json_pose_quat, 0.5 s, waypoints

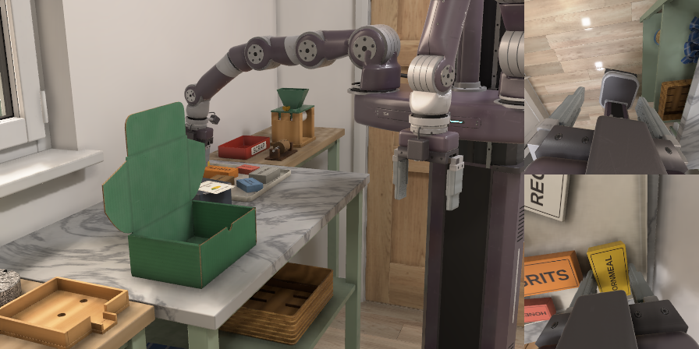R 155 -774 27, 2 -12 -99, 32 -94 12, 56. L 389 140 154, 0 0 -100, 0 -100 0, 94. Base. Camera 1400 679 503, -70 -66 -26, -68 73 -2
{"right": {"position": [0.155, -0.774, 0.027], "rotation": [0.063, 0.984, 0.165, 0.000], "gripper": 0.056}, "left": {"position": [0.389, 0.140, 0.154], "rotation": [0.001, -1.000, 0.000, 0.001], "gripper": 0.094}, "base": [0.000, 0.000, 0.000]}

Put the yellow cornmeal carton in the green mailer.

{"right": {"position": [0.164, -0.755, 0.099], "rotation": [0.062, 0.988, 0.139, 0.000], "gripper": 0.052}, "left": {"rotation": [0.000, -1.000, 0.000, 0.001]}}
